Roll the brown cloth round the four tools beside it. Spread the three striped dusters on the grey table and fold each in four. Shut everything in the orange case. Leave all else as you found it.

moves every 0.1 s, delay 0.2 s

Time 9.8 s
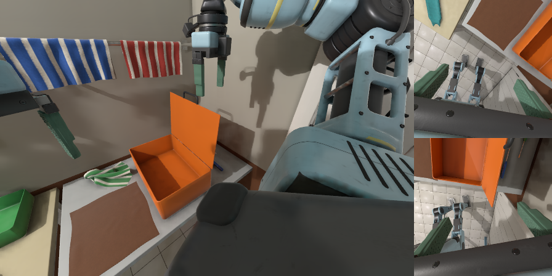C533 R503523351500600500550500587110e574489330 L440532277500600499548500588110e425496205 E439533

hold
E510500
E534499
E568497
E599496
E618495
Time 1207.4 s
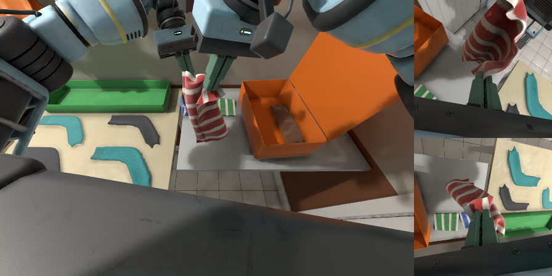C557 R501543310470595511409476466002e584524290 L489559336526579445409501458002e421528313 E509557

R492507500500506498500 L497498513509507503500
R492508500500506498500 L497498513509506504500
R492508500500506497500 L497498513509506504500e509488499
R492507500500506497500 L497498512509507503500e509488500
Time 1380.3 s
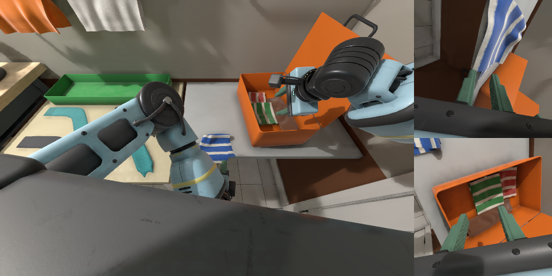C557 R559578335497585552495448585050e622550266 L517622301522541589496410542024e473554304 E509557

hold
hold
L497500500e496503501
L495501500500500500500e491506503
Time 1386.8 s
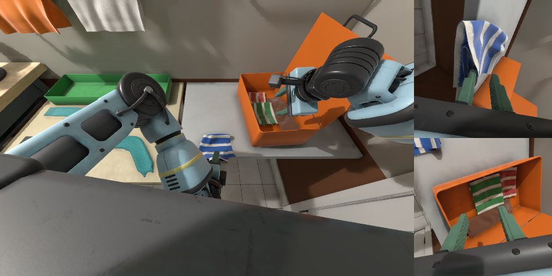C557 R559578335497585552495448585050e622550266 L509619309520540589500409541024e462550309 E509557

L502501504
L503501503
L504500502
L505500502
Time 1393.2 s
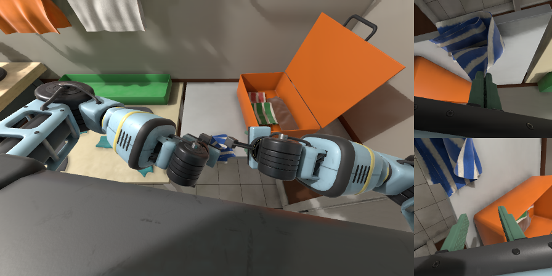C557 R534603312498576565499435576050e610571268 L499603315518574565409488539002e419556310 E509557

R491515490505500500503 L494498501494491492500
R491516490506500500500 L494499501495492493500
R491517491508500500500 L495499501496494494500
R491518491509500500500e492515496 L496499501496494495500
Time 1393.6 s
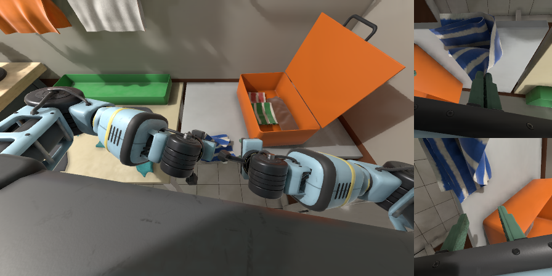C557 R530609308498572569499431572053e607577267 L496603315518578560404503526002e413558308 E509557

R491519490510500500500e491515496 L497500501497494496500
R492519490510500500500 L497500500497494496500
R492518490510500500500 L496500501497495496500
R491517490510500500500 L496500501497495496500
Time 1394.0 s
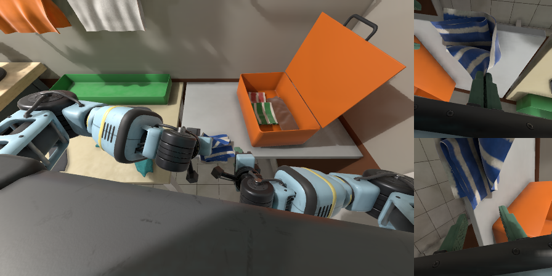C557 R526617304498562578499422562053e603584265 L494602315519580558402510517002e411559307 E509557

R491516492510500500500 L497500500498496497500
R491513495509500500500 L499500500499497498500
R491511497507500500500 L499500500499498499500
R491510499506500500500
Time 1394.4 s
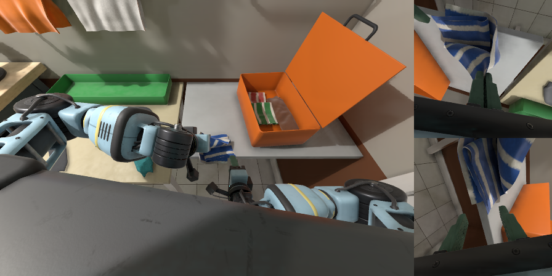C557 R523624300498550587500413550053e599591262 L493602315519581556402516510002e409560306 E509557

R492508501505500500500
R494506501504500500500
R496504500
R498502500
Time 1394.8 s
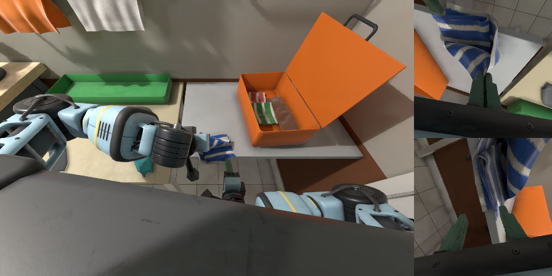C557 R519628300498542591500409542053e595594261 L493602315519581556402517509002e409560306 E509557

hold
hold
R499500504503500500500
R499499509505500499494
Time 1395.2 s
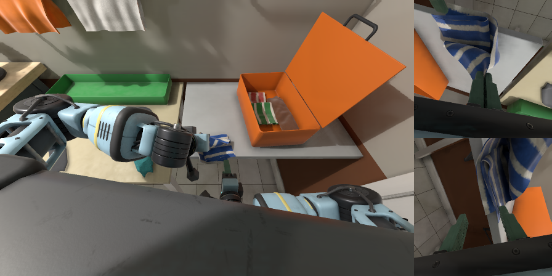C557 R518628300498541591500409541053e594594261 L493602315519581556402517509002e409560306 E509557

R498498514507499499500
R497497517509499500473
R497496513508499500500
R498495506506500500477e496498504
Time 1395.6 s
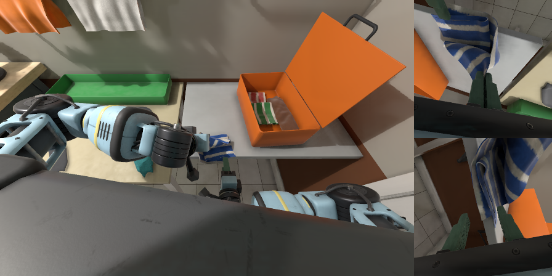C557 R517628306498532595499405532034e593594262 L493602315519581556402517509002e409560306 E509557

R499497501
R500499499
R500500498
hold
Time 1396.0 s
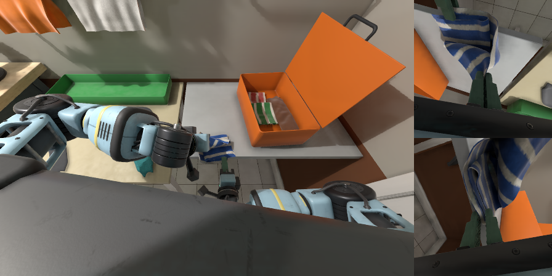C557 R517627307498527596499404526011e592594263 L493602315519581556402517509002e409560306 E509557

hold
hold
R500502501501500500513
R500504502503500501524
R500504504503500501500
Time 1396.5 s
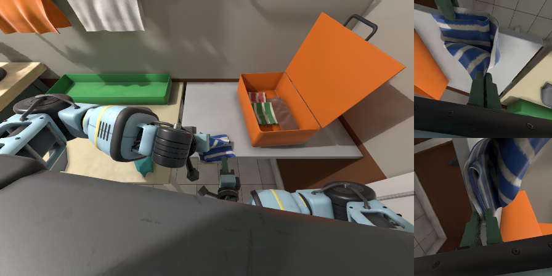C557 R517627307498526597499403526013e592594263 L493602315519581556402517509002e409560306 E509557

R500503506503500500509
R500501506503499500500
R500500505502499500500
R500500503501500500500
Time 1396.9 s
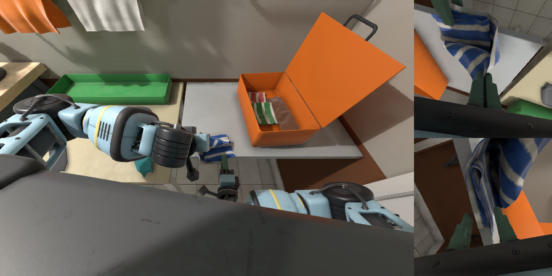C557 R517628309497522598500402522036e591594262 L493602315519581556402517509002e409560306 E509557

hold
hold
hold
R500499499500500500497
R500498499
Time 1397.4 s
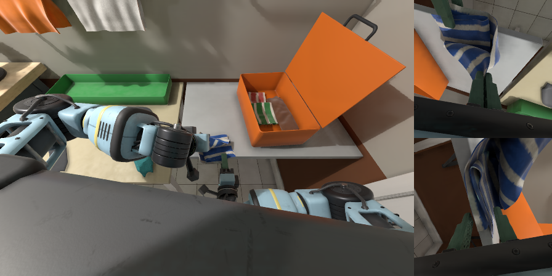C557 R517628310497521598500402521036e591594263 L493602315519581556402517509002e409560306 E509557

R500497498500501500494
R500496497500501500485
R500496496501500500500
R500497496501500500494
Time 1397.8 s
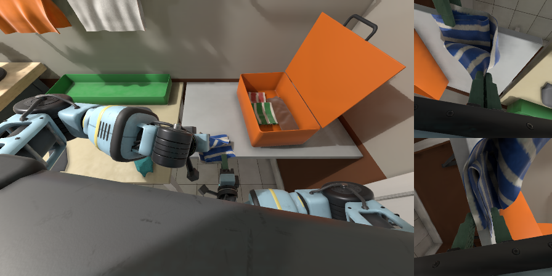C557 R517627309498521598500402521021e591594262 L493602315519581556402517509002e409560306 E509557

R500499495501500500500
R500500496
R500500498
R500500499
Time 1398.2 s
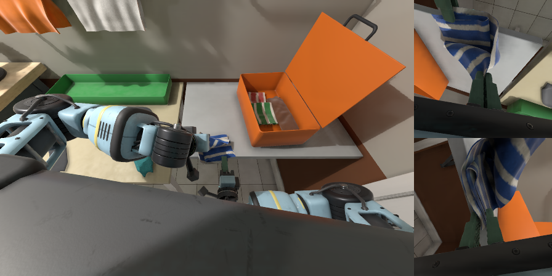C557 R517626307498519598500402519012e591595262 L493602315519581556402517509002e409560306 E509557

hold
R500500499500500500503
R500500500
R500500500500500500494
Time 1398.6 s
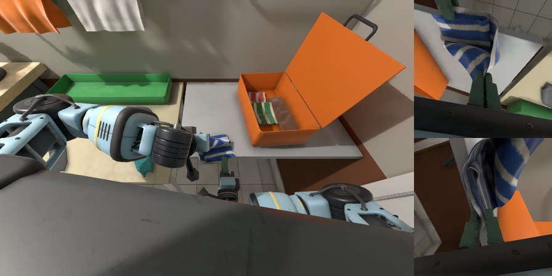C557 R517626307498519598500402519013e591595262 L493602315519581556402517509002e409560306 E509557

hold
hold
hold
hold
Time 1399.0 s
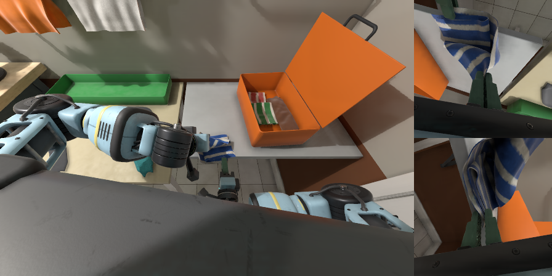C557 R517626307498519598500402519008e591595262 L493602315519581556402517509002e409560306 E509557

R500501500500500500492
hold
R500501500
R500501500
R500501499
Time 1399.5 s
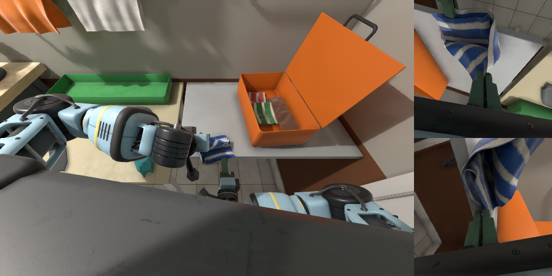C557 R517627307498519598500402519003e591595262 L493602315519581556402517509002e409560306 E509557

hold
hold
hold
hold
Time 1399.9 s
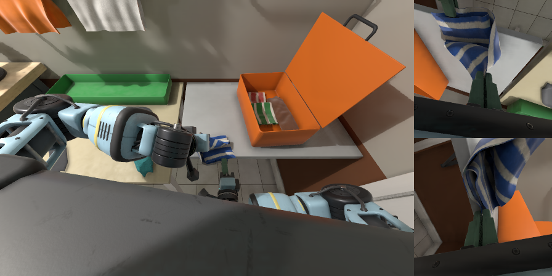C557 R517627307498519598500402519003e591595261 L493602315519581556402517509002e409560306 E509557

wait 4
R500499500 L500499500499499499500
R501497500499500499500 L499498500499497498500
R501495501497500499500e502495505 L498496500498495497500
R501493501496500500500 L497494499497493497500
R501491501494500500500 L496493499496490496500
R502490501493500500500 L496492498495489495500
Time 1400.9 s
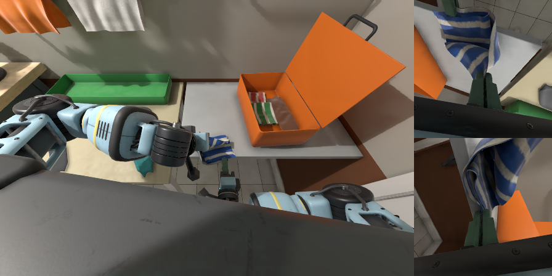C557 R517625307498522598499402522003e592594263 L492601315518582555402520503002e408560306 E509557

R502489501493500500500 L495491498495488494500
R501489501494500500500 L495490499495488494500
R501489501494500500500 L496490499495488495500
R502488501493500500500 L496491498495488495500
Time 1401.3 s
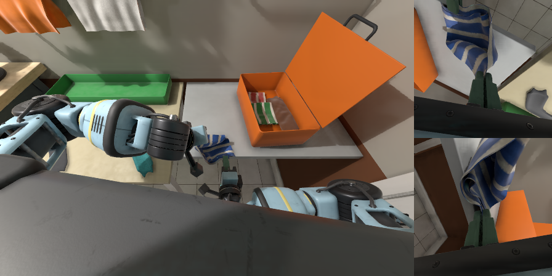C557 R518621307498531595499405531003e594591264 L490597315516584552405527485002e408561306 E509557

R503487501492500500500e504490507 L496491498495488494500
R503487501492500499500e504489508 L496491498495488495500
R504486502492500500500e504490506 L497490498495488495500e500490503
R505486502492500500500e505491505 L498490499496488495500e499483505
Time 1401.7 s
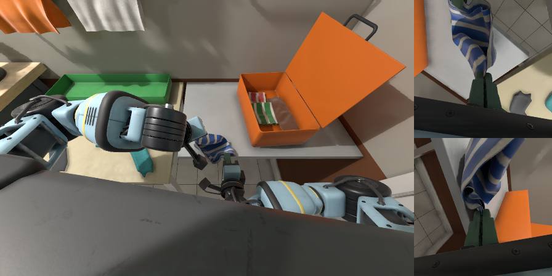C557 R519615308498541591499409541002e596587267 L488593314514587548412533466002e408561306 E509557

R505485501492500500500e505490506 L497490499496487495500e499481505
R505485501491501500500 L497491498496487495500e499482504
R506485502491501500500 L497491497496488495500e499482503
R506484502491500500500 L498490497496488495500e499481503
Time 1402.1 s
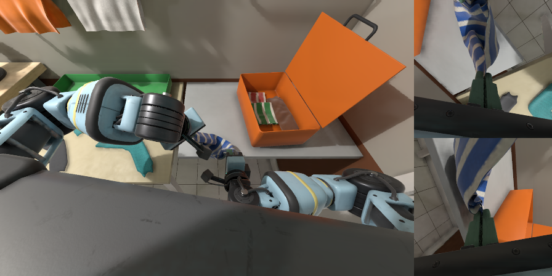C557 R521609308498552586498414552002e598583269 L487589313512589545422536448002e408553308 E509557

R505485501491500500500 L498490498496488496500e499481503
R505484501491500500500 L498490498495487496500e499481503
R505484501491500500500 L498490498495487495500e498487502
R506483501491500500500 L498489498496487495500e500492501
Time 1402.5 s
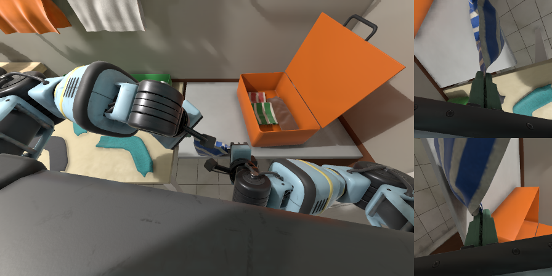C557 R523602309498563578498422563002e600579271 L486585312510590542436538433002e407546309 E509557

R506481501490500500500 L498488498496488496500e501489501
R507480501489500500500 L499488497496488497500e501481502
R507479501489500500500e503477510 L500488497496487497500e503477502
R507478501489500500500e505469512 L500487497496487497500e503478501
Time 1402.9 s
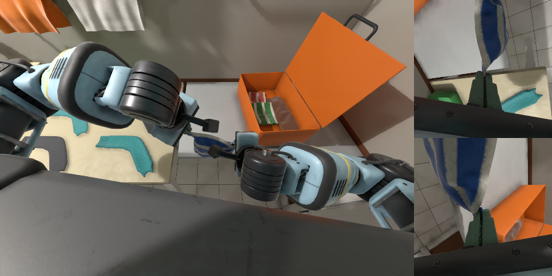C557 R526594309498573568498432573002e601573274 L485580311508592537453537420002e407539309 E509557

R507478500489500500500e506466511 L500487497496487497500e503484501
R507478500489500500500e506467509 L500488497496487497500e503489501
R507477500489500500500e506466507 L500487497496487498500e503485500
R507476499489500500500e506465506 L499486497496488498500e502480498
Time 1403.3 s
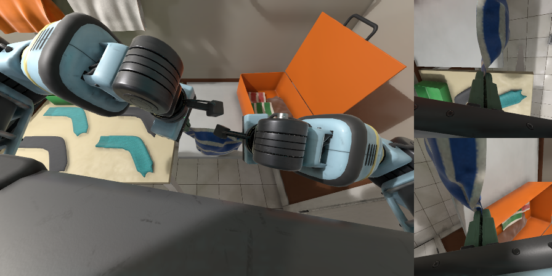C557 R529585309499583556498444583002e603560279 L485574310506594533471534410002e409532310 E509557

R506475498489500500500e505465505 L499486497496489498500e501483498
R505475498489500500500e504466503 L500486496496490499500e503488499
R505474498489500500500e503466501 L500485496497492499500e503483500
R505473497490500500500e503466500 L500485496497493500500e502478497
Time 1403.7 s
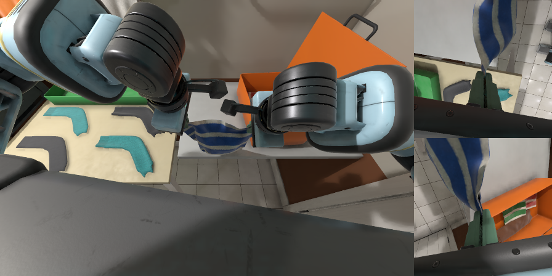C557 R532575309500591542498458591002e605545281 L485568308503596529488529405002e410525309 E509557

R504476496491500500500e503469499 L500488496497493500500e502483497
R503480497493500500500e502472498 L501489497498494500500
R502486498495500500500e503478497 L500492498498496500500
R502490499497500500500e500485498 L500495499
